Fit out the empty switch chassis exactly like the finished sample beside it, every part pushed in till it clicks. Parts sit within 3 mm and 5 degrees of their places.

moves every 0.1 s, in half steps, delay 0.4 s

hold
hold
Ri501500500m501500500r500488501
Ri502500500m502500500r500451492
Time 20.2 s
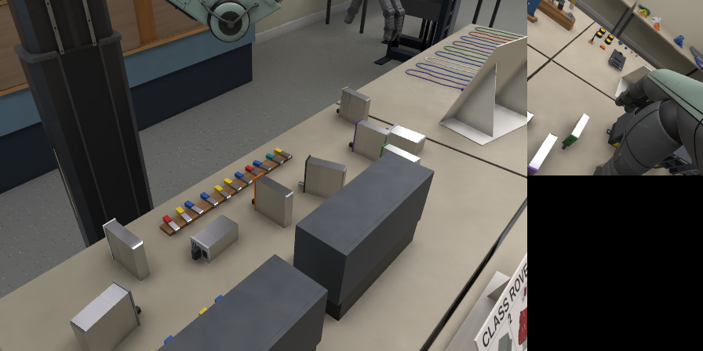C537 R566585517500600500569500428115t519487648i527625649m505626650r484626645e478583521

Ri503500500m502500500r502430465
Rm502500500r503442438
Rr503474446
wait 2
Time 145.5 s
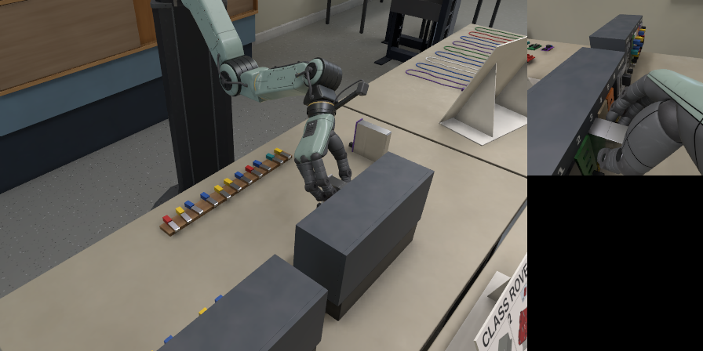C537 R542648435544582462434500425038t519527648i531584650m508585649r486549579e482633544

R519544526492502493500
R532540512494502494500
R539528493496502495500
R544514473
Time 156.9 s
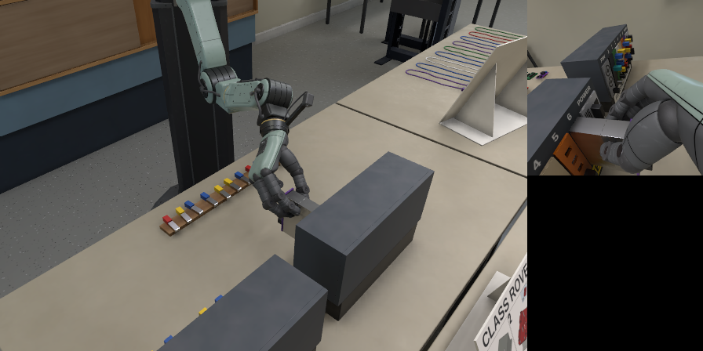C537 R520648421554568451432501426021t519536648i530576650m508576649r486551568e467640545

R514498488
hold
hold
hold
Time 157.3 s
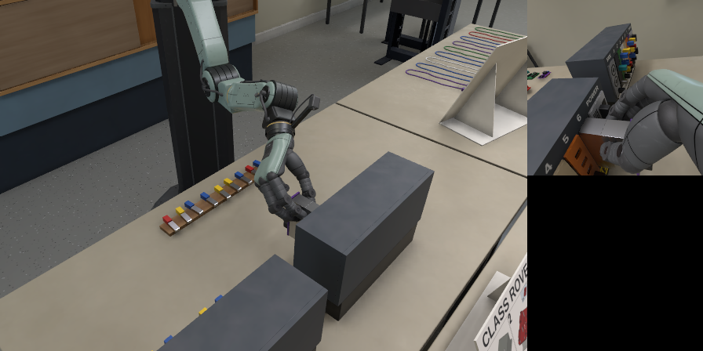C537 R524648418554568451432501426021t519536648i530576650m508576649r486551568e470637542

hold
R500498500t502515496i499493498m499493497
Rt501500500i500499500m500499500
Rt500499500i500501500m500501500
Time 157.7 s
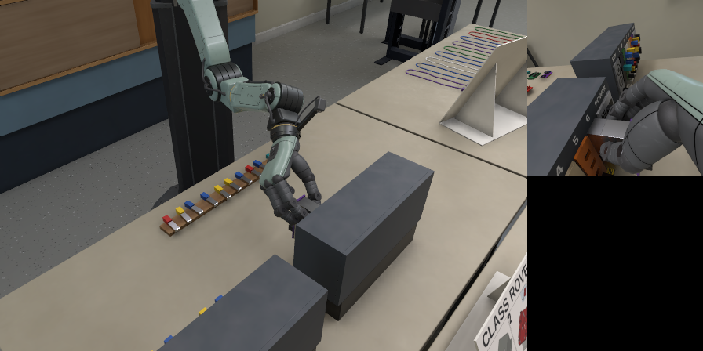C537 R525648416554568451432501426021t519536648i530576650m508576649r486551568e471635540

hold
Rt500500499i500501500m500501500
Ri500501500m500501500
Rt500496500i500505500m500505500r500500501
Rt500493501i500507500m500507500r500498506
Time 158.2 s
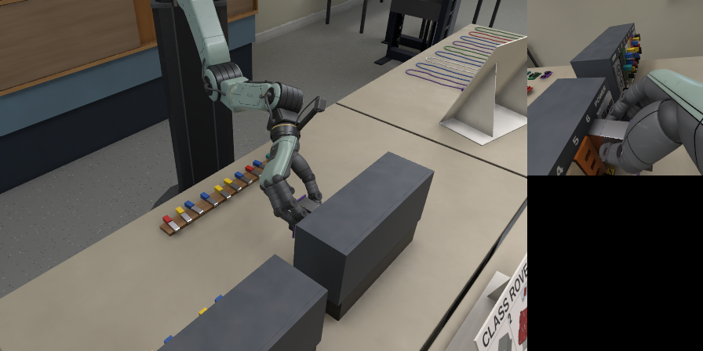C537 R525648416554568451432501426024t520533649i530577650m508577650r486551568e471635540

Rt500495501i500505500m500505500r500497508
Rr500498508
Rr500500506
hold
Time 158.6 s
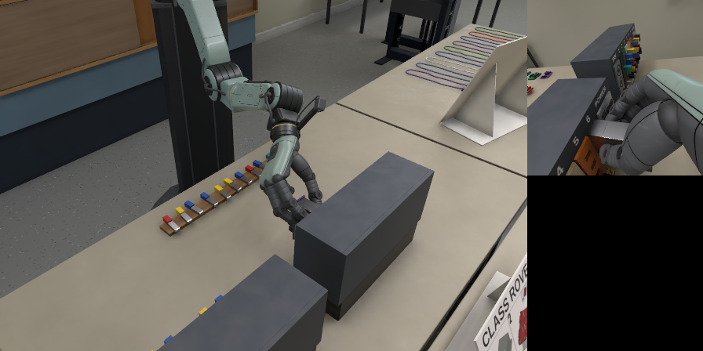C537 R525648416555568451432501426028t519532648i530580650m508580650r486551568e471635540

R489500510r500500502
R472500527
R457502540
R452502544
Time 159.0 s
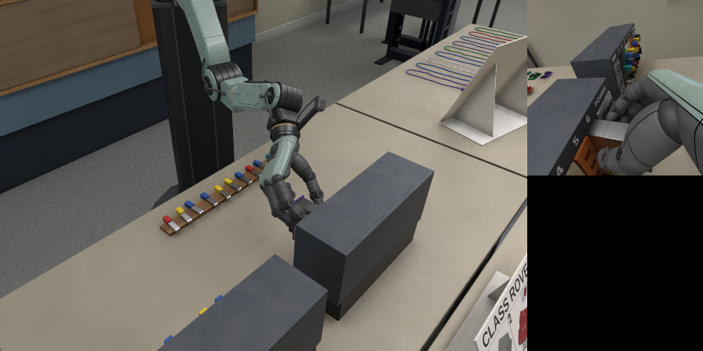C537 R525648416555568451432501426038t519527649i530584650m508585650r486548578e471635540

R469514540498500499500
R495534535497498498500
R519544523495498497500
R532540510495500497500
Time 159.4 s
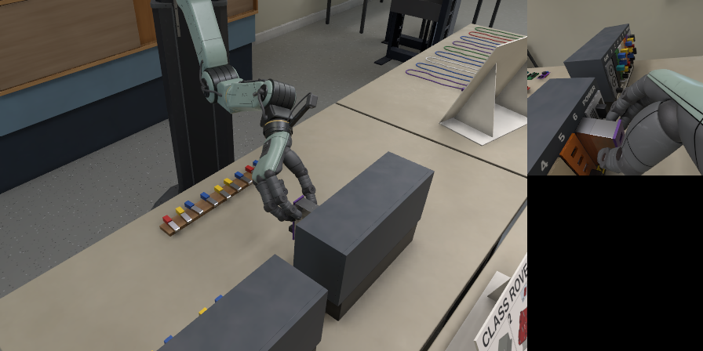C537 R520648421554568451432501426038t519527649i530584650m508585650r486548579e467640545

R538528491497500498500
R544512470
R543502463
R539500467i501500500
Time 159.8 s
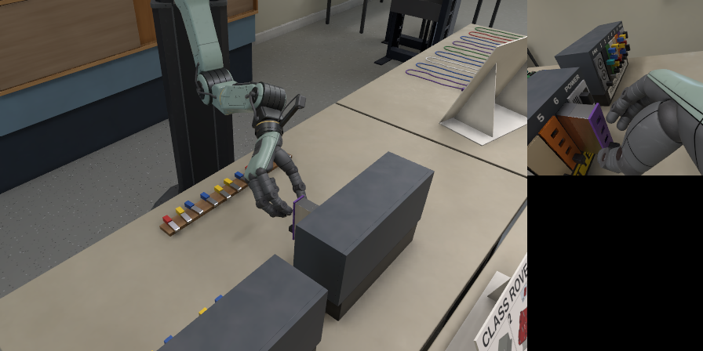C537 R518654428556566449433500426038t519527649i530584650m508585650r486548579e463645553

R530498474
R520498482
R516498486
R521500485i501502500
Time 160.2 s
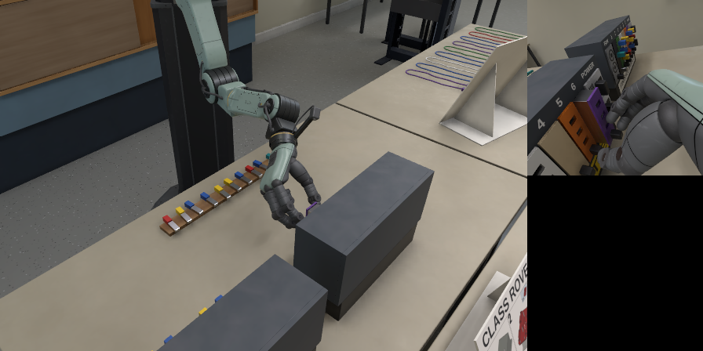C537 R527658423557564448433499426038t519527649i530585650m508585650r486548579e468642549

R522500483
Ri503505502
R522500490i503507502
Ri504508503
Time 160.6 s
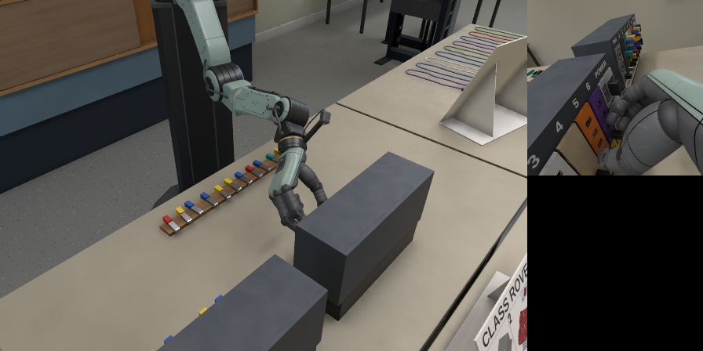C537 R531658420556565448432500427037t519527649i530582649m508585650r486548579e472638545

Ri504508503
Ri504508503
Ri505509502
R503502502i505509502
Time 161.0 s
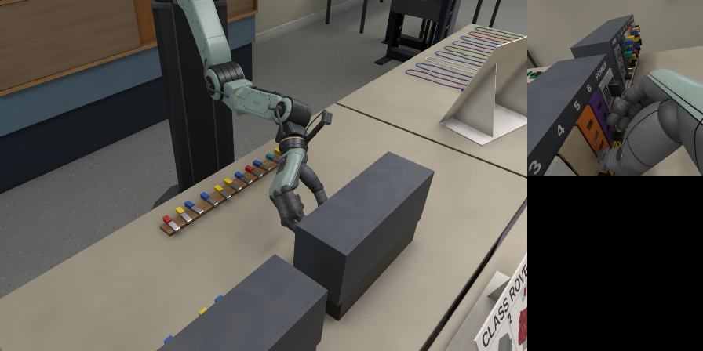C537 R531657419555565447431500428036t519527649i529581648m508585650r486548579e472637544

R471502529i506510502
R453500539i505507501
R465500530i499498500
R485498509i497494499
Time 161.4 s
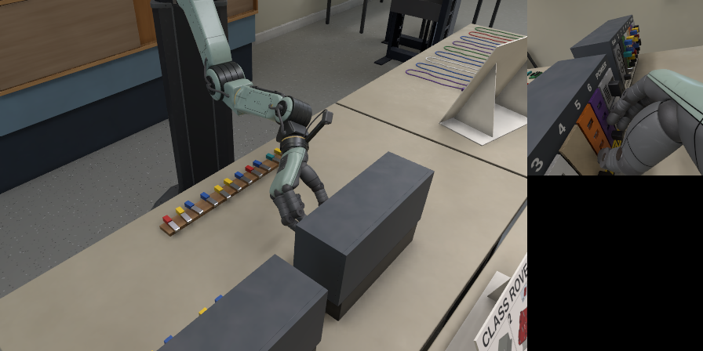C537 R531657419555565447431500428037t519527649i529582649m508585650r486548579e472637544

Ri497494499
R499504497i498497499
Rt500499500i499500500
R499498502t500492501i498510502m499490494
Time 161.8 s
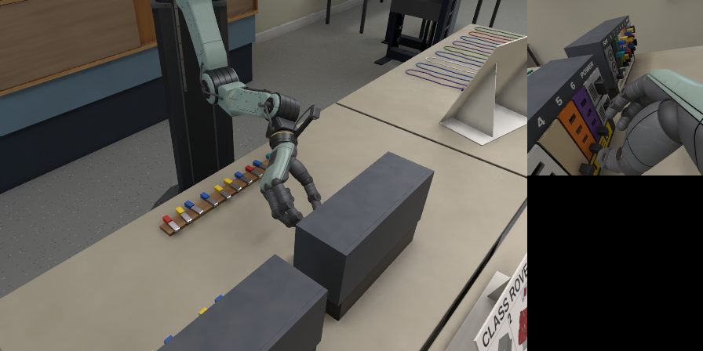C537 R525657426557564448433499426041t519527649i534591651m508585650r486548579e467643551

Rt500478502i495525502m498475476
R502500501t501469500i495533499m499472457
R503500502t501469497i492527496m501482456
R502500501i493515496m501494468
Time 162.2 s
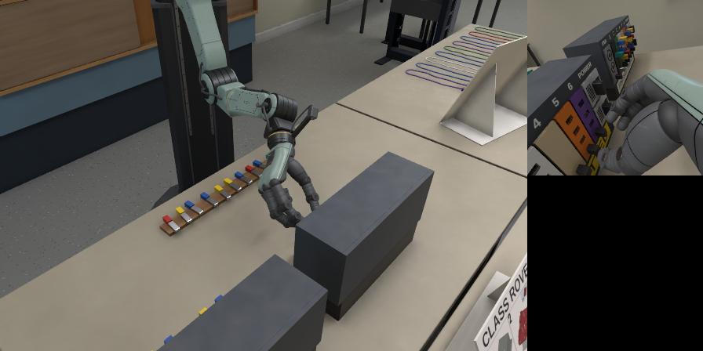C537 R525658425557564448433499426038t519527649i531585650m508585650r486548579e466643551

Rt500491498m501499486
Rm500499493
Rm500499497
hold
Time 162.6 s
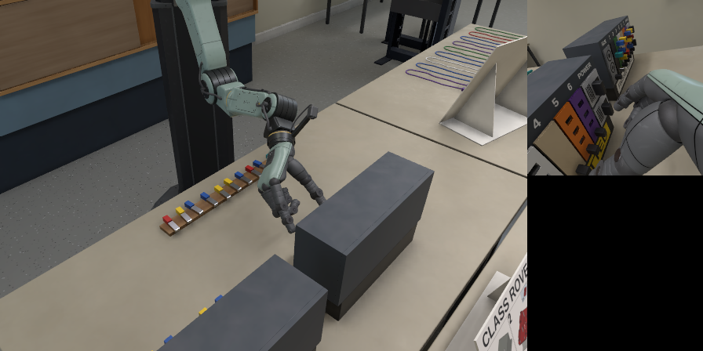C537 R525658426557564448433500426071t520496650i524619650m507554606r486548579e466643551

hold
hold
hold
hold
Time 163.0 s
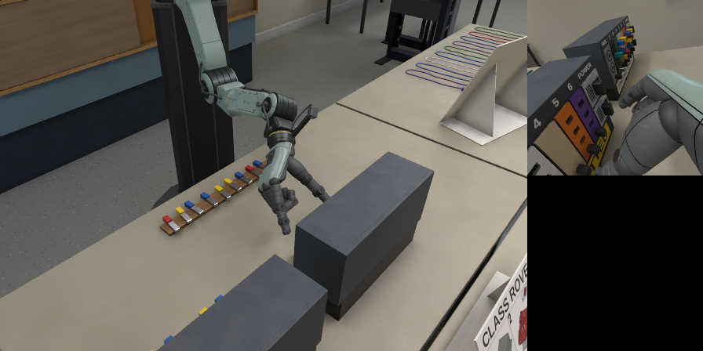C537 R525658426557564448433499426082t520487648i520625648m508553590r486548579e466643551

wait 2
R467506524503500502500t500501501i500492502
R433510548508502507500t500505501i500489502
R420512559508502507500t500508501i500487501
R420512559508502507500t500511501i500489500
R421514557509504508500t500510501i500490500
R420514555510504511500t500507499i500490500
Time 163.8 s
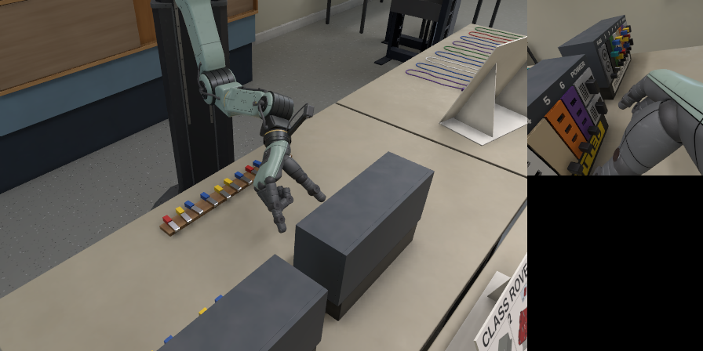C537 R520659429555566450433500426079t520487648i520620649m508552590r486548579e465645553

R422514556508502510500t500505499i500490500
R421514557509502508500t500507499i500490500
R420514559509502508500t500509500i500490500
R421516557508504510500t500510500i500489500
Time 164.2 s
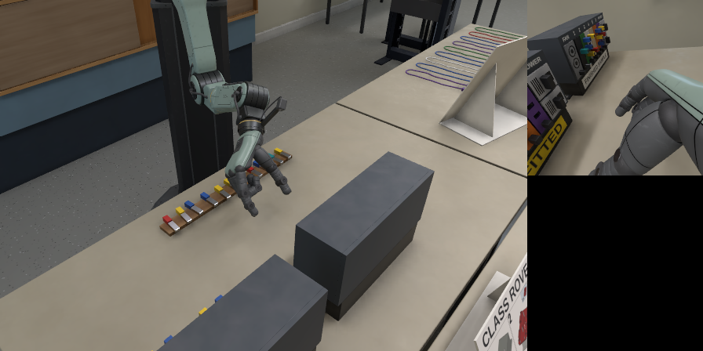C537 R502662442550572452431500428059t520501650i520605650m508552590r486548579e455651564

R422520556508504510500t499511500i500489500
R422520556508502510500t500511500i501489500
R422522556511502509500t500510500i501489500
R425524555509504508500t500510500i500494500
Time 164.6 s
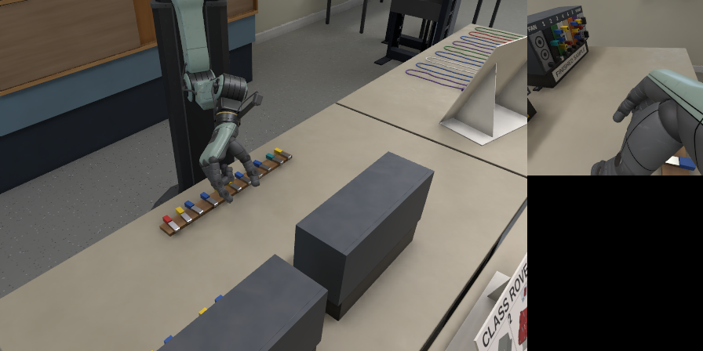C537 R484665455545578456430500429043t520510649i520592650m508552590r486548579e448655576

R430524549506504509500t500511500i500496500
R443520540508502507500t500511500
R469512524t500503499i500494499
R490506508t501514496i502484495m500500497r500500498
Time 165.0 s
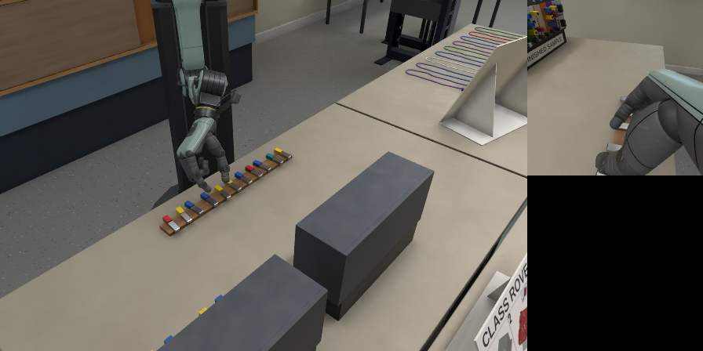C537 R467670467538584461428500430023t519523649i521578650m508552590r486548579e441657588

Rt500502500i500501500m500501500r500500501
Rt500502500i500501500r500500501
R501500498t499495502i498509503m500500502
R506508490499502502500t500498501i499504501
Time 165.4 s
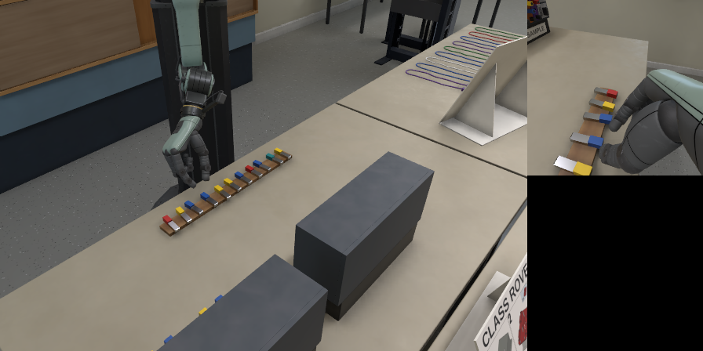C537 R457674475535586464428500431010t520533648i521573650m508552589r486548579e439657597

R510518483t500500501
R512526484
R510528487i500501500
R504526493
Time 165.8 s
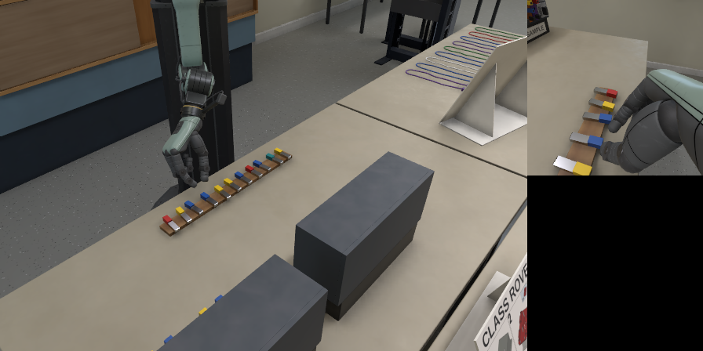C537 R457674474535586463427500431008t519536648i521573650m508553590r486548580e439657597

R502520497
R500512500502500501500
hold
hold
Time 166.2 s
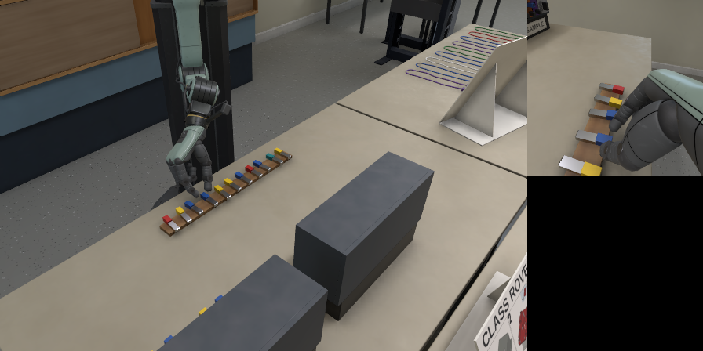C537 R460680471534587463427500432008t519536649i521575650m508553590r486548580e439657596

Rt499503499i500499500
Rt499506499i500495500
Rt499506500
Ri501495500
Rt500500499i500499500
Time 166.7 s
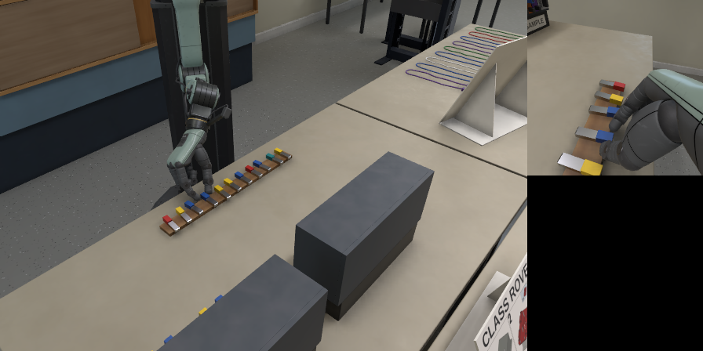C537 R460681471534587464427500432008t520537649i521575650m508553590r486548580e439657595

Rt501506498i501493498m500500498r500500498
Rt501513495i502486495m500499496r500500496
Rt502517494i503483493
R501500498i503485494m500500496r500500496
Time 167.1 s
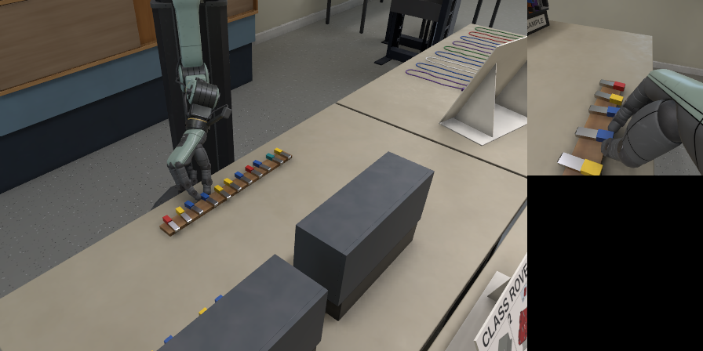C537 R460681471534587464427500432002t519541649i521571651m508553590r486548580e439657595

R501490498t502517495i503485495m500500496r500500497
R501478498m500500496r500500497
R507462497i502484494m500500496r500501497
R515452490m500500496r500501497
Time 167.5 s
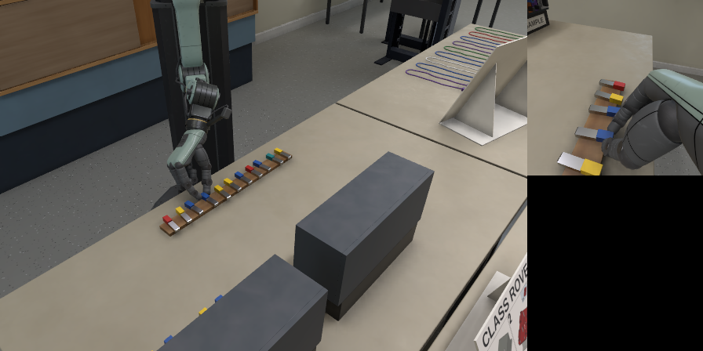C537 R460682471534587464427500432000t520542648i522569649m508552586r486548576e439657595

R543458472
R570468454m500500497r500501497
R584476443500502500500
R586478442498502499500m500501497r500501498
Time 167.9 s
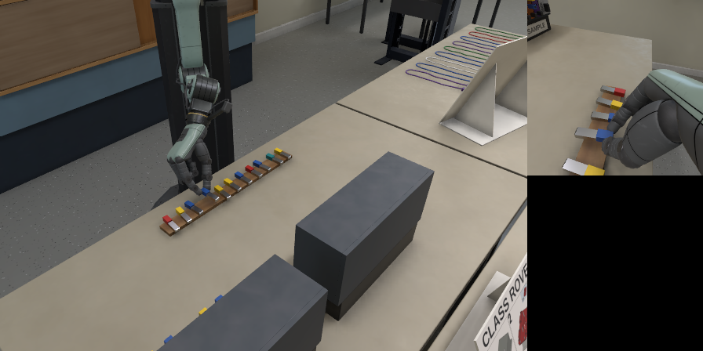C537 R461675470534587464427500432000t520542648i522569650m508552581r486549572e440657594

R587476445
R584474446
R585476444500502500500
R585478444m500501500r500501499
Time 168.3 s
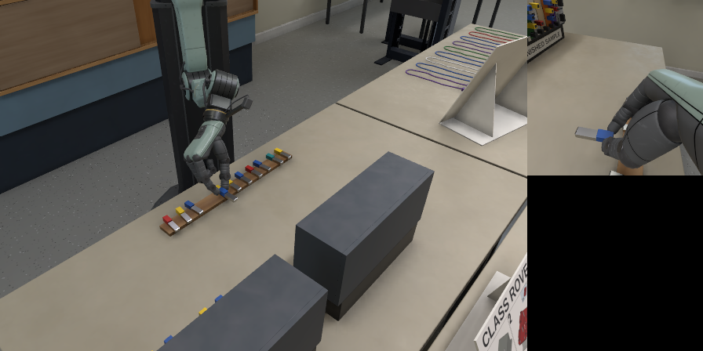C537 R476669460533587463426499432000t520542648i522569650m508552578r486550569e445656580

R585476444
R584476446498500499500
R581476448
R574480451499500497500
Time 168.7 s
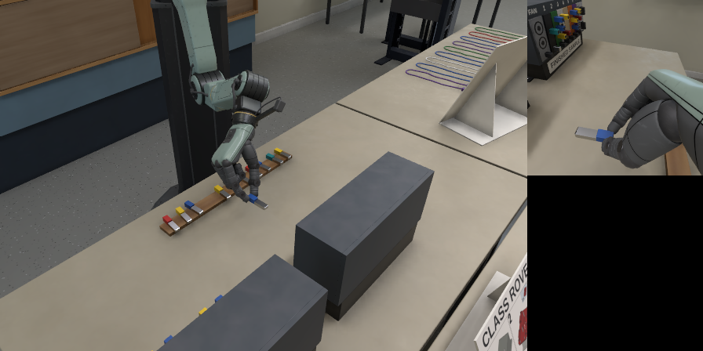C537 R495664448533587462425499433000t520542648i522569650m508553576r486551568e456651564

R558486458
R541494467
R526498476
R518498483498500499500
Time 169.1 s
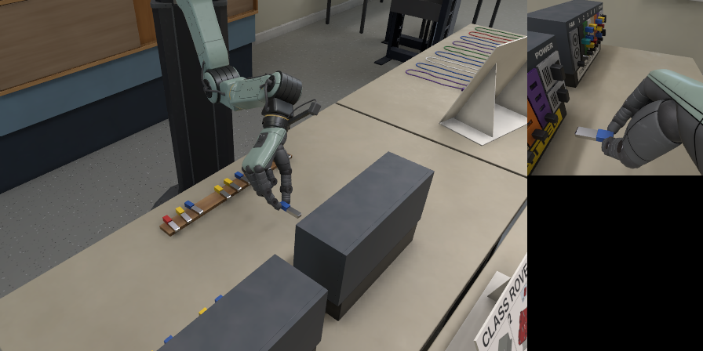C537 R513659436533587462425499434000t520542648i522569650m508554576r486552567e469642550

R511500490
hold
hold
hold
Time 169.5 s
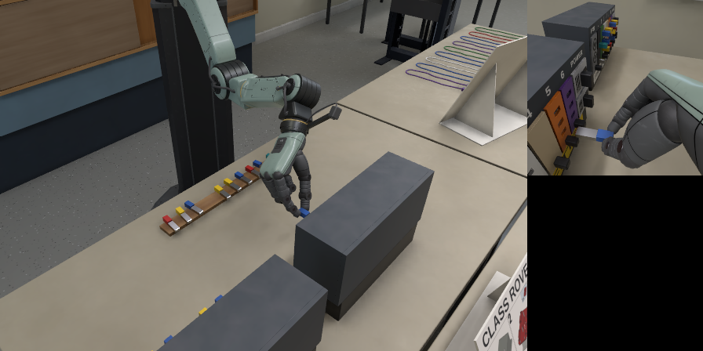C537 R522658429533586462425500434000t520542648i522569650m508554576r486552567e476635542

hold
R503500499
R508500498501500498500
R511500497
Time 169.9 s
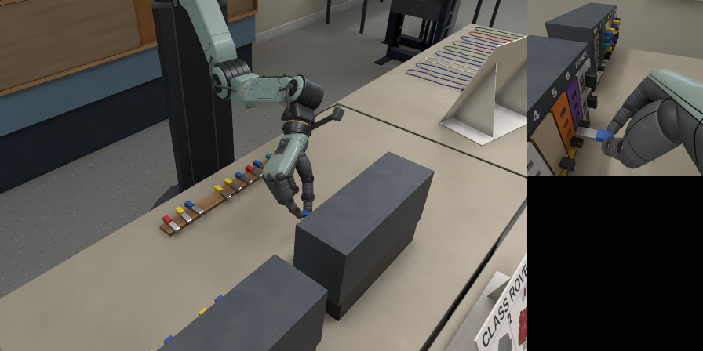C537 R523658428533586462425500434000t520542648i522569650m508554576r486552567e477634541

R511500497501502498500
R509498496
R508498495
R505500496
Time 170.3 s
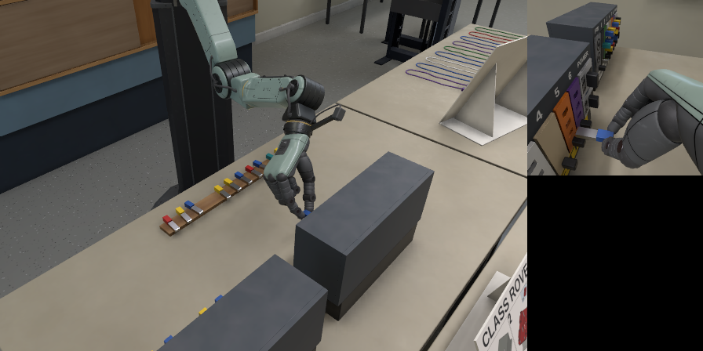C537 R524658428534586462425500434000t520542648i522569650m508554576r486552567e477633541

R505500496
hold
R505500496
hold
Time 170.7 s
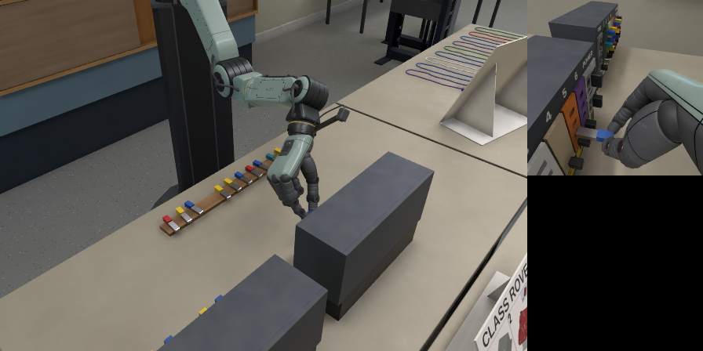C537 R526658427534586462424501435000t519542648i522569650m508554576r486552567e478632540

hold
R497500505
R491500511
R485502514
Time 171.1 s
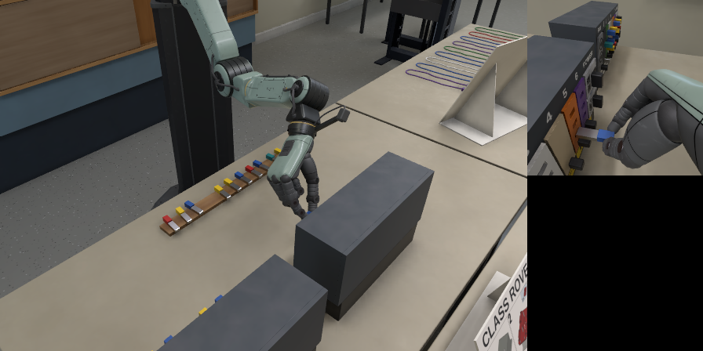C537 R526658427534586462424501435000t519542648i522569650m508554576r486552567e479631539

R486498512
R490498508
hold
hold
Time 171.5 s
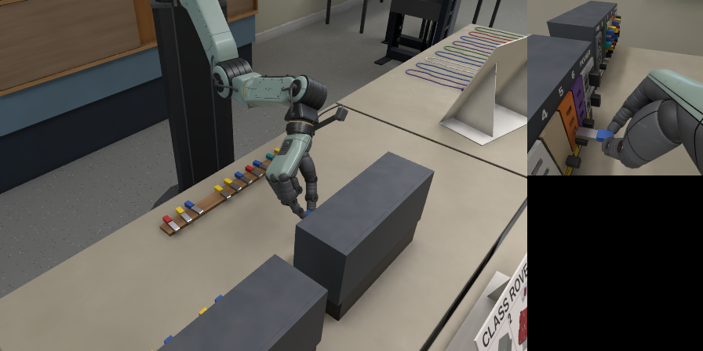C537 R525658428534586462424501434000t519542648i522569650m508554576r486552567e478632541

hold
R505500496
R510500492501500498500
R511500490
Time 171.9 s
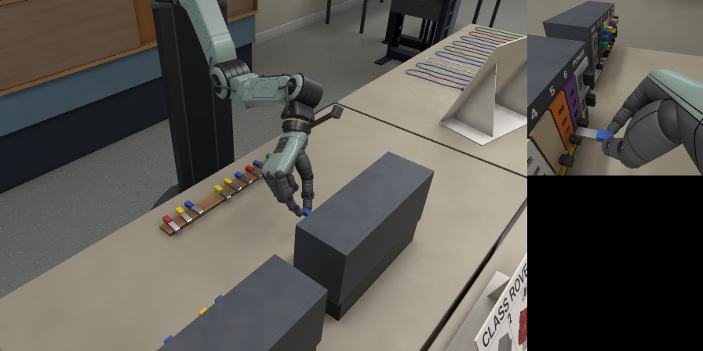C537 R523658430534586462424501434000t519542648i522569650m508554576r486552567e476634542

R510500492
R509500494
R506498494
R506500494
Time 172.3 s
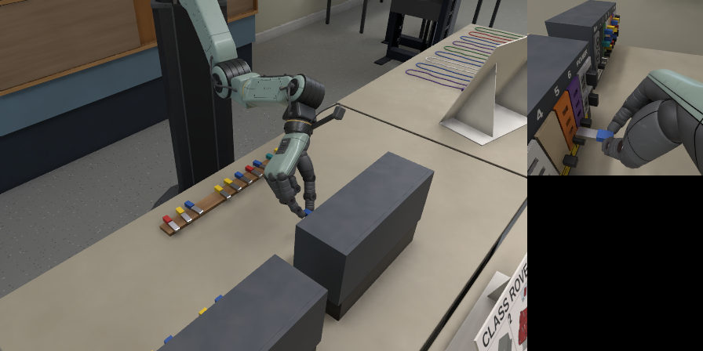C537 R524658429535586462424502434000t519542648i522569650m508554576r486552567e477633541

R506500494
hold
hold
hold
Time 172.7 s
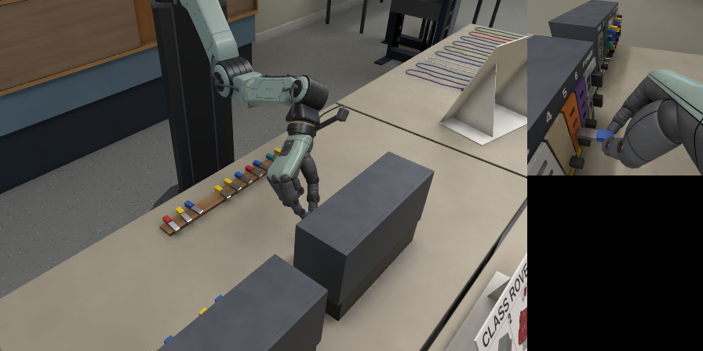C537 R526658427535586462424502435000t519542648i522569650m508554576r486552567e478632540

R508500495
R513500489
R515498486
R515500486t503517494
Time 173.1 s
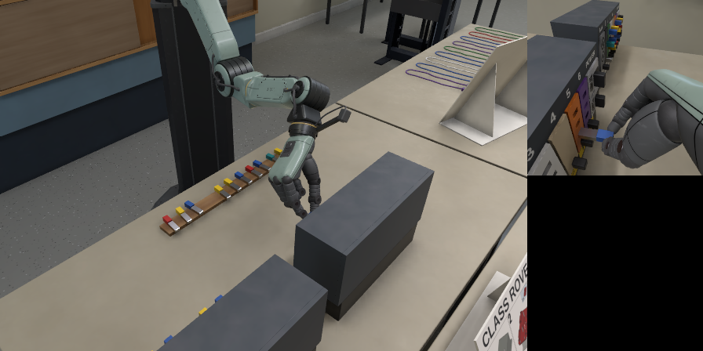C537 R526658426535586462424502435000t520542648i522569650m508554576r486552567e479631539

R518500485
R518500485
R517500487499500497500
R513500489
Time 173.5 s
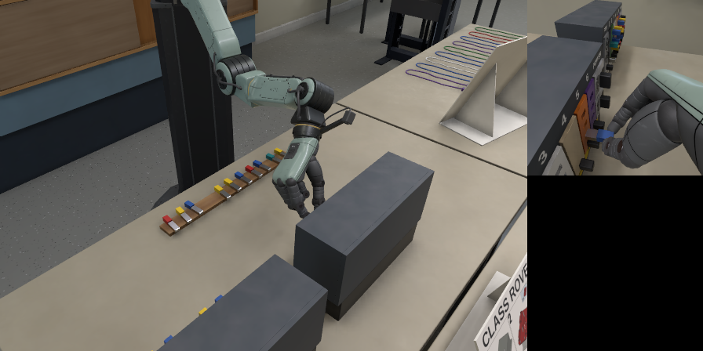C537 R529658424535586462424502435000t519542648i522569650m508554576r486552567e480629537

R511498490
R510498492
Rt505516495
hold
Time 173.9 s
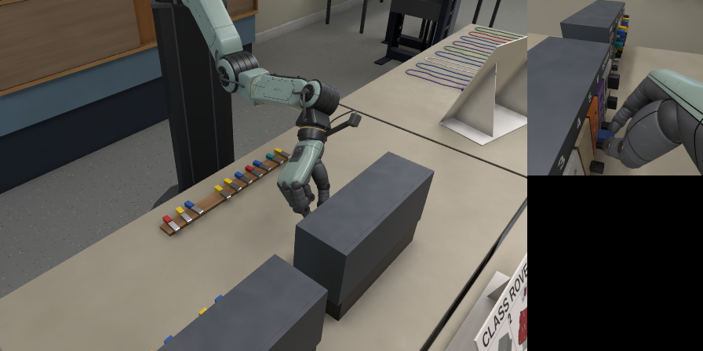C537 R531658422535586462424502435000t519543648i521570650m508554576r486552567e483625535

R508500495
hold
hold
R501502498500500500500 B500500500
Rt507515495
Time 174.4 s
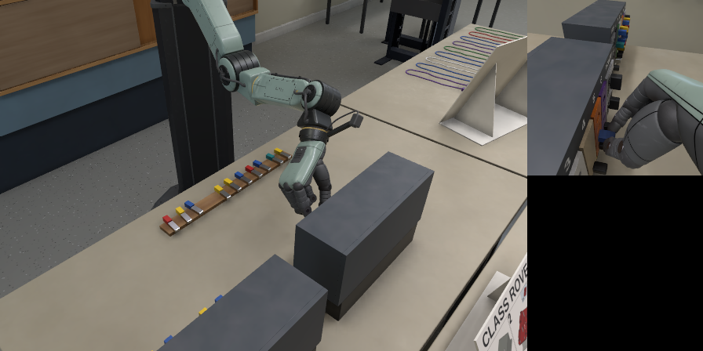C537 R532658421535586462424503435000t518543648i521570650m508554576r486552567e483624534

hold
hold
R500500500
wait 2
R501500498
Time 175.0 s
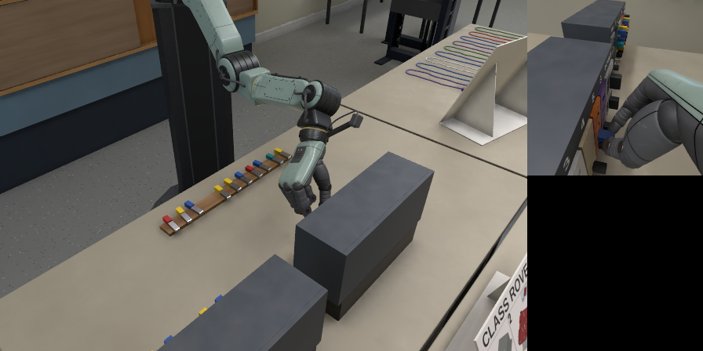C537 R532658421535586462424503435000t519543648i521570650m508554576r486552567e483624534

hold
R500500500
hold
hold
hold
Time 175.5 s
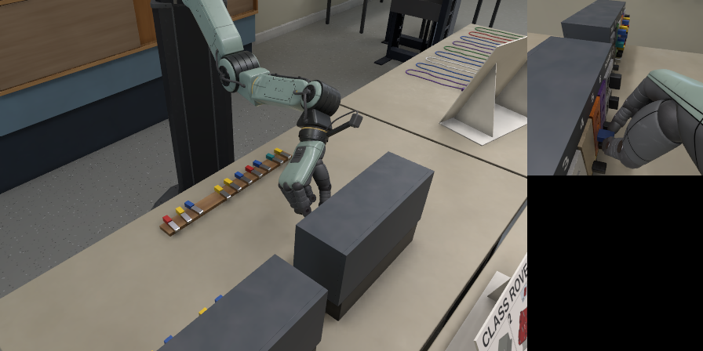C537 R532658422535586463424503435000t519543648i522570650m508554576r486552567e483625534

Rt503510497i501490497
Rt500502500i500498500
Rt500499500i500501500
hold
Rt501499499i500500499
Rt501499500i500501500
Rt501497500i500503500
hold
Rm500500502r500499502
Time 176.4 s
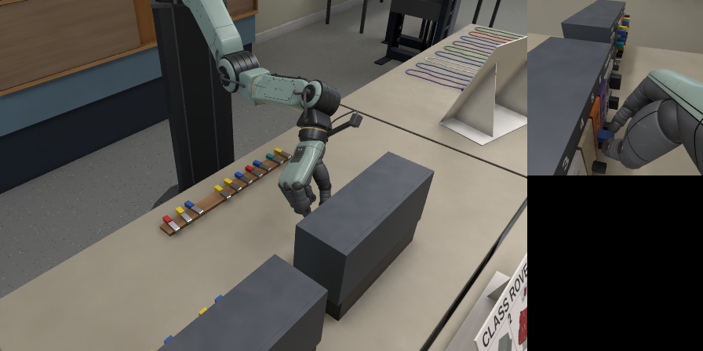C537 R532658422535586462424503435003t519541648i521572650m508554576r486552567e483625535

Rm500498505r500499506
R489500507m500498509r500499506
R458502523t500499501i500501500m500500506r500499507
R428504538i499501500m500500503r500499506
R409508538m500500503r500498505
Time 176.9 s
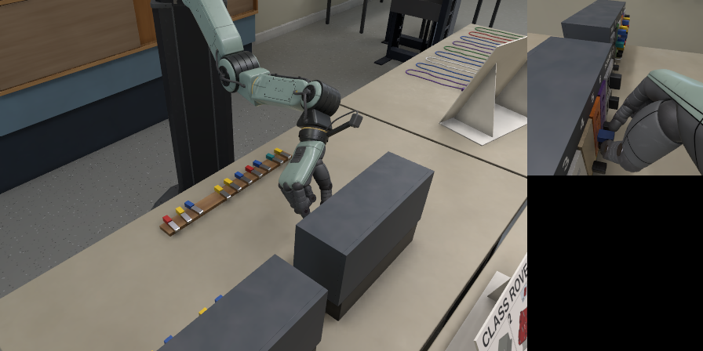C537 R532658421535586462424503435007t520538648i521574650m508554576r486551568e483625535

R399512532499500502500m500500503
R399514528
R399514528502502501500m500500503r500500501
R398514529
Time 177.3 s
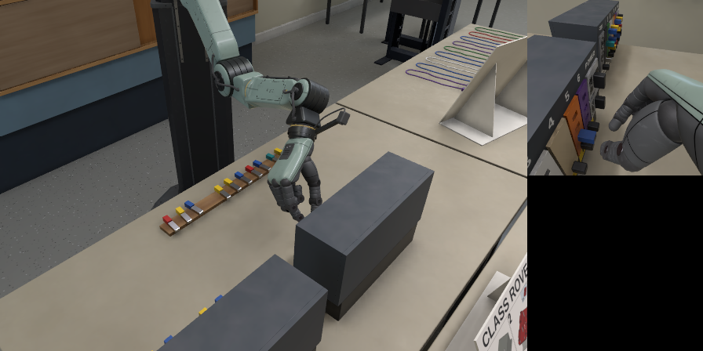C537 R524658426535586462424502435008t520537649i521575650m508553584r486550576e477632539

R397514531499502502500
R398514529499502502500
R399514528
R398516529501502503500
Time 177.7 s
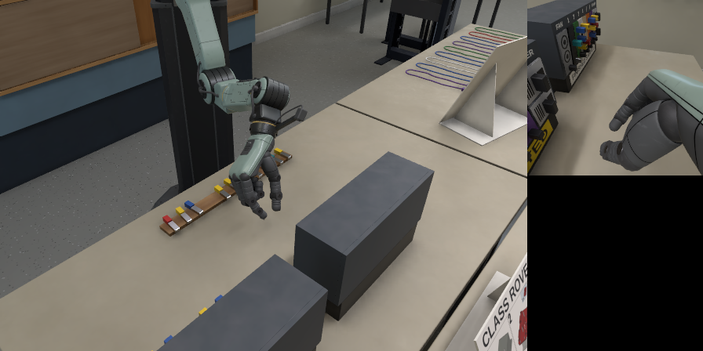C537 R502661433534586462424502435008t520537649i521576650m508552588r486548579e464643549

R398518529
R401520529
R401522529
R401524529
